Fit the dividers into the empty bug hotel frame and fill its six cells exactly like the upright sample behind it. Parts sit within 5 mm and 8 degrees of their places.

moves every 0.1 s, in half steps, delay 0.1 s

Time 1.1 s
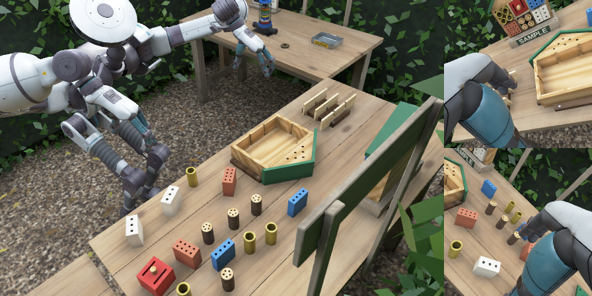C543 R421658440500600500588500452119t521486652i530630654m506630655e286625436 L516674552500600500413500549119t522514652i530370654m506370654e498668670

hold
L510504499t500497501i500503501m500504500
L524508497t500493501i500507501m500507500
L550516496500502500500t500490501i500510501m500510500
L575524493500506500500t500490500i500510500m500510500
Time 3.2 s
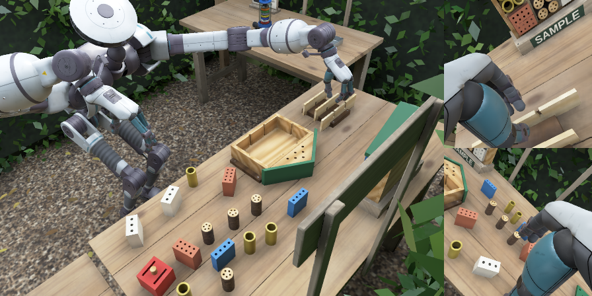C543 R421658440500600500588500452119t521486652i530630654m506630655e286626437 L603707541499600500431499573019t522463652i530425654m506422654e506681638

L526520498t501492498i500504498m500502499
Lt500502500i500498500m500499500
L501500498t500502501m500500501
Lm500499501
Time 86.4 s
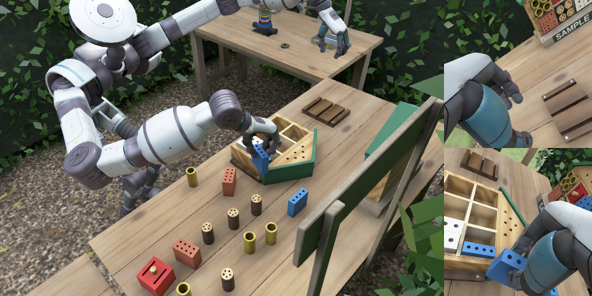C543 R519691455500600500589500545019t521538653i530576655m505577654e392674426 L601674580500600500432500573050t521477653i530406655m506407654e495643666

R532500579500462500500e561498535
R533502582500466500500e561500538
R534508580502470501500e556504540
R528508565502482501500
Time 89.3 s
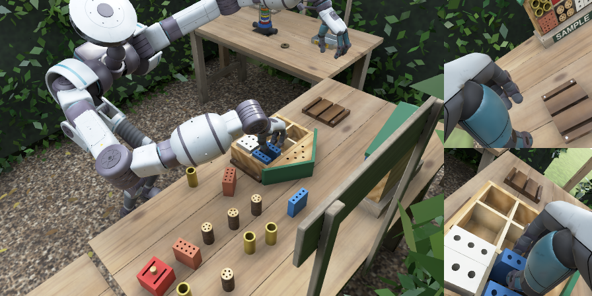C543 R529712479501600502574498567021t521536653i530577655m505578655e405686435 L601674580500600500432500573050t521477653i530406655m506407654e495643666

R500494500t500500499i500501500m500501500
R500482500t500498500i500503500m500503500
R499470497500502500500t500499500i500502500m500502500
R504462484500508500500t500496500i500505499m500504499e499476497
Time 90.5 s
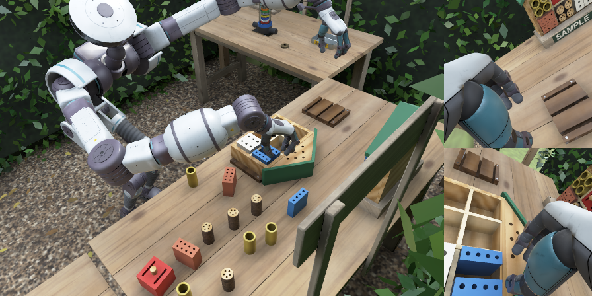C543 R534704464501600501594499533035t521530653i530586655m505585655e402678432 L601674580500600500432500573050t521477653i530406655m506407654e495643666

R514502458500538500500
R516498458498538499500
R516500458498538499500
R516500458498540499500
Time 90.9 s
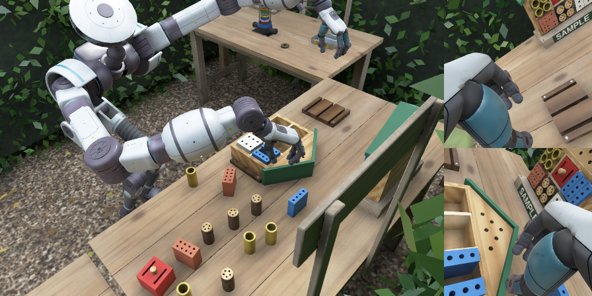C543 R537704454501600501600499505035t521530653i530586655m505585655e401675432 L601674580500600500432500573050t521477653i530406655m506407654e495643666

R513502459499540502500
R515502460499538502500e511482508
R516502458497538501500
R514502458498538499500
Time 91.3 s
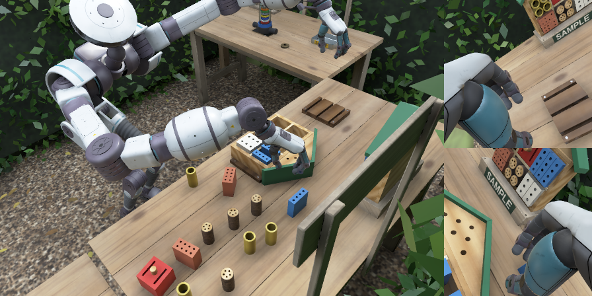C543 R540704445500600501597500476035t521530653i530586655m505585655e403673433 L601674580500600500432500573050t521477653i530406655m506407654e495643666

R513502459498538499500
R513506459497538501500
R516506458499538502500
R517508457499538502500e526486523
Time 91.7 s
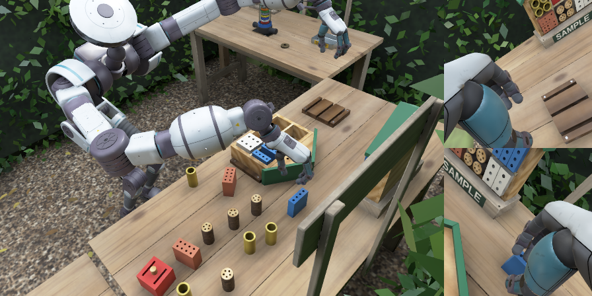C543 R543705436500600500586500450035t521530653i530586655m505585655e407671436 L600674580500600500432500573050t521477653i530406655m506407654e495643666

R517508457497538501500
R514506458497528501500
R512510466500516500500
R508508477
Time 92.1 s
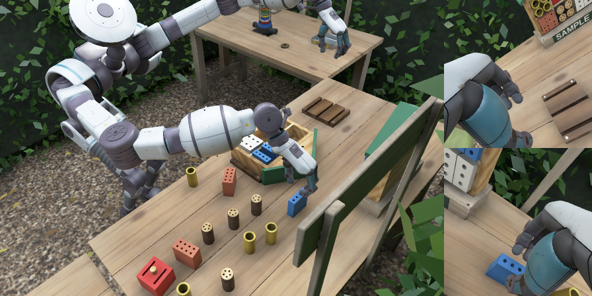C543 R546706427500600500571501429035t521530653i530586655m505585655e413669441 L601674580500600500432500573050t521477653i530406655m506407654e495643666

hold
hold
hold
R499518502
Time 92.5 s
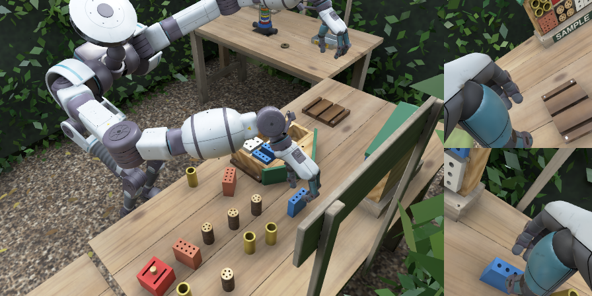C543 R547707424500600501569501427035t521530653i530586655m505585655e414669442 L601674580500600500432500573050t521477653i530406655m506407654e495643666

R499536502
R500548500
R500542500497500501500t501502501i500497500m500498500
R500528500t501505501i500493500m500495500
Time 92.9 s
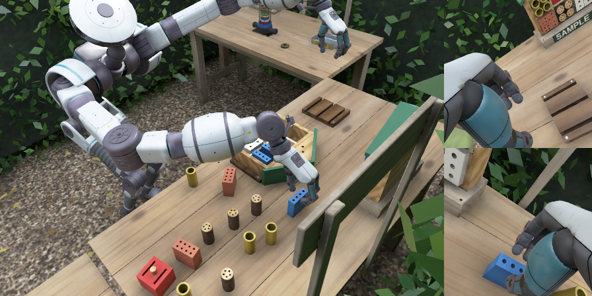C543 R547714424500600500569500427035t521530653i530586655m505585655e413674441 L601674580500600500432500573050t521477653i530406655m506407654e495643666

R499510502500500500500t500506500m500495500
R500502500t500506500i500493500m500495500
R500502500t500506500i500493500m500495500
R500502500t500500499i500498500m500495500
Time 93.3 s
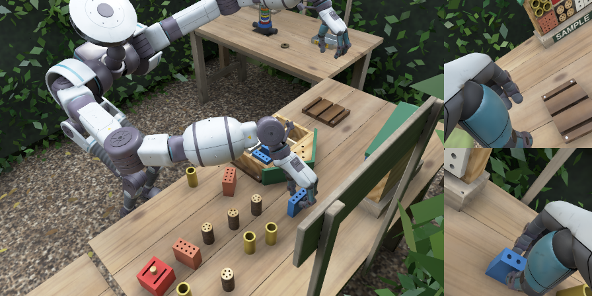C543 R547717424500600500569500427023t521536654i530579655m505580655e413674441 L601674580500600500432500573050t521477653i530406655m506407654e495643666

Rt500502499i500496499m500499500
Rt501512497i500492497m500498499
R500502500t502521495i500487496m501496498
Rt503526492i499483494m501493497
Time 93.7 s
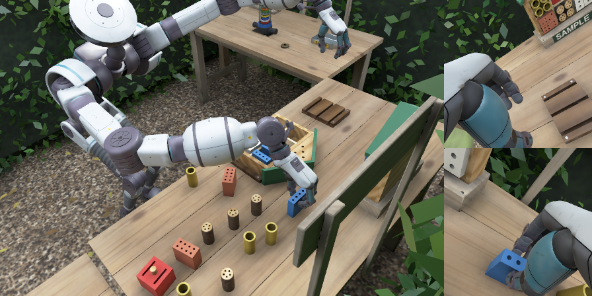C543 R547717424500600500569500427021t521536653i530576655m505578655e413674441 L601674580500600500432500573050t521477653i530406655m506407654e495643666

R500498500
R500486500i499482494m500492497e500486500
R500466500
R500436500
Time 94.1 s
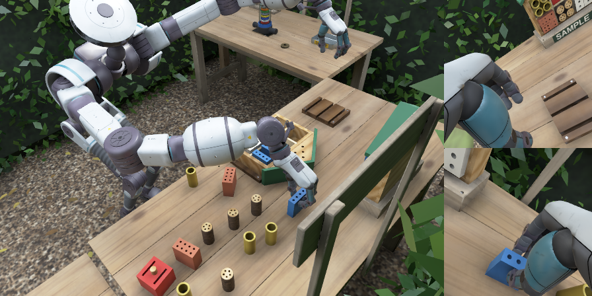C543 R547715424499600500569500427019t521538653i530576655m506578655e413672441 L601674580500600500432500573050t521477653i530406655m506407654e495643666

R501414503
R497408510500496500500e499454506
R493418517500492500500
R487442525500480500500
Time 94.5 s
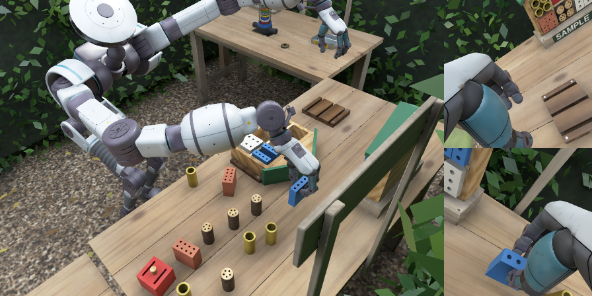C543 R547700425500600500570500428019t521538653i530576655m506577655e414666442 L601674580500600500432500573050t521477653i530406655m506407654e495643666

R483466532500470500500
R482482533500464500500
R483488536500462500500
R484494537502462501500
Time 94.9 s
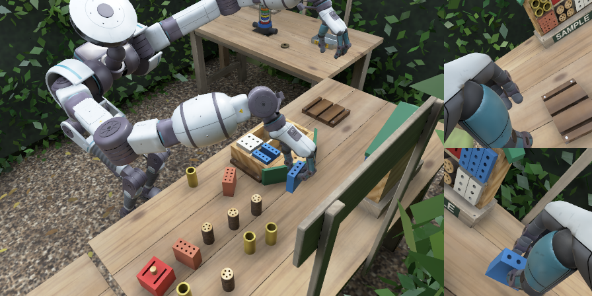C543 R543691432500600499584499446019t521538653i530576655m506577655e408664437 L601674580500600500432500573050t521477653i530406655m506407654e495643666

R483498536502464501500e476506482
R483500536502464501500
R483500536502462501500
R483502536502462501500
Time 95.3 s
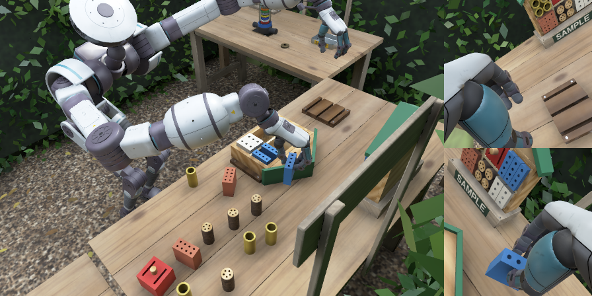C543 R540690439500600499595499467019t521538653i530576655m506577655e404665435 L601674580500600500432500573050t521477653i530406655m506407654e495643666

R484502537503464499500
R483500539503464499500
R482502538502464501500
R481500535502462501500e494506494
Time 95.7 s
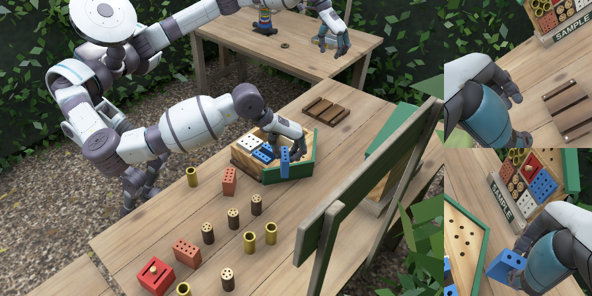C543 R536690448501600499600499498019t521538653i530576655m506577655e401669432 L601674580500600500432500573050t521477653i530406655m506407654e495643666

R483500536502462501500
R483500536502464501500
R483500539502464501500
R483502536502464501500
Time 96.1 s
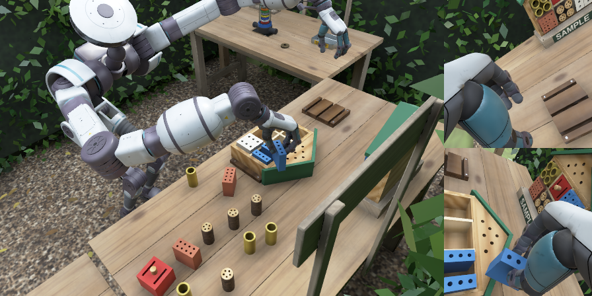C543 R533690455501600499598499522019t521538653i530576655m506577655e401670432 L601674580500600500432500573050t521477653i530406655m506407654e495644666

R483502536500462500500
R484502537499462502500
R483502539501464503500
R483504539502464501500e510506507
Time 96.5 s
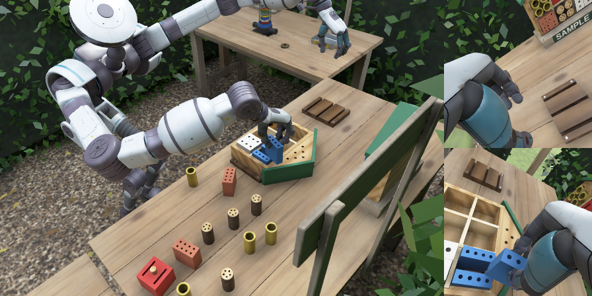C543 R529691463501600499588500548019t521538653i530576655m506577655e402674432 L601674580500600500432500573050t521477653i530406655m506407654e495644666

R481506540502466501500
R482506538502476501500
R485506533501486503500
R491504520
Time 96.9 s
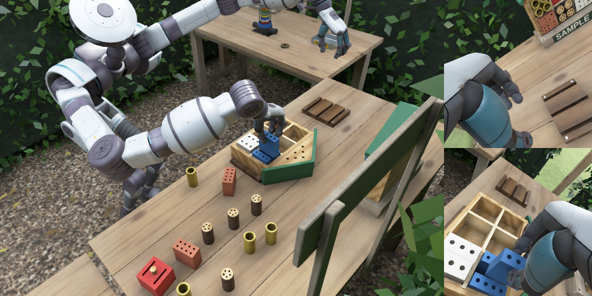C543 R525692472501600500574499567019t521538653i530576655m506577655e404676434 L601674580500600500432500573050t521477653i530406655m506407654e495643666

R498502508500498500500
hold
hold
R500508500502504501500
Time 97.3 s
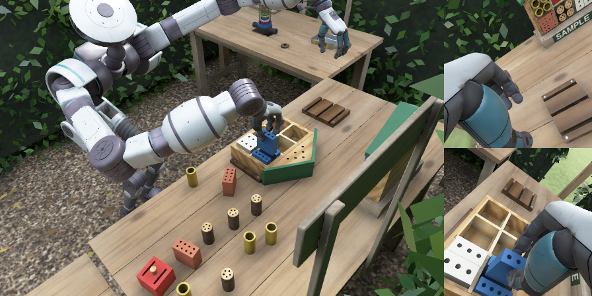C543 R524692474501600500572500569019t521538653i530576655m506577655e404676434 L601674580500600500432500573050t521477653i530406655m506407654e495643666

R500518500503506499500
R500526500
R500526500
R500528500
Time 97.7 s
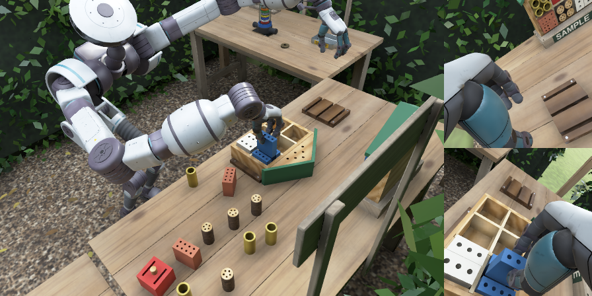C543 R524696474501600501574499567019t521538653i530576655m506577655e403678433 L601674580500600500432500573050t521477653i530406655m506407654e495643666

R500532500
R501536498e491514495
R501536498
R498526499
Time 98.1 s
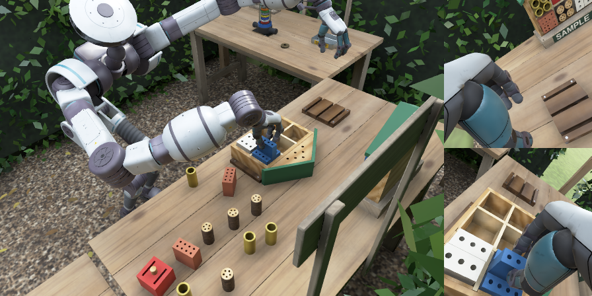C543 R524702474501600501574499567019t521538653i530576655m506577655e402682432 L601674580500600500432500573050t521477653i530406655m506407654e495643666

R499518502
R500512500
R500512500
R500508500
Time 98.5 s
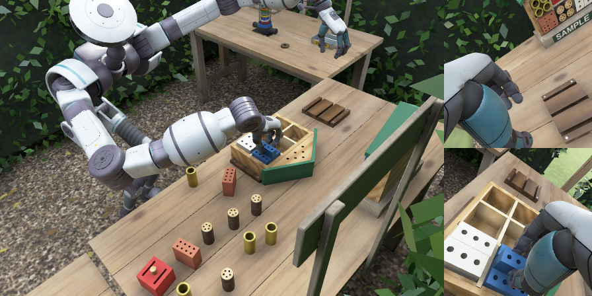C543 R524707474501600501574499567019t521538653i530576655m506577655e401685432 L601674580500600500432500573050t521477653i530406655m506407654e495643666

hold
hold
R500500500t501512497i500491497m500496498
R500498500t501500500i500499500m500499500
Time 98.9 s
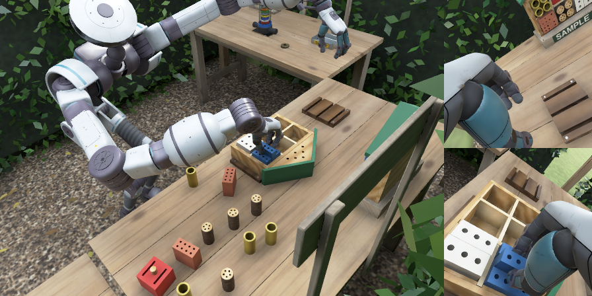C543 R524708474501600501574499567019t521538653i530576655m506577655e401685432 L601674580500600500432500573050t521477653i530406655m506407654e495643666

Rt500499500i500501500m500501500
hold
Rt500500499i500501500m500501500
R500496500t500501500i500499500
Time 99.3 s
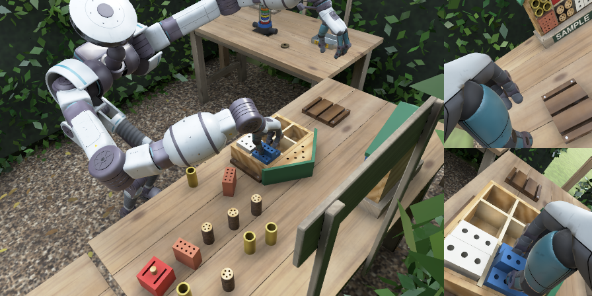C543 R524708474501600501574499567023t521536654i530578655m506579655e401685432 L601674580500600500432500573050t521477653i530406655m506407654e495643666

R498484499t500498500i500503500m500503500
R497474494t500494500i500508499m500506500
R487478474500502500500t500491500i500511499m500509500
R477488451500504500500t500490500i500511500m500510500e474490481
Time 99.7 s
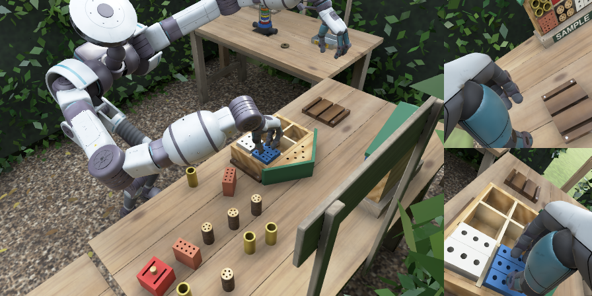C543 R524704473501600501574499567031t521532653i530583655m506583655e400683431 L601674580500600500432500573050t521477653i530406655m506407654e495643666

R463496425500508500500t500494500e454494471
R454498409500512500500i500503500e439498465
R448500403502516501500e431504464
R447500401502520501500e430500466
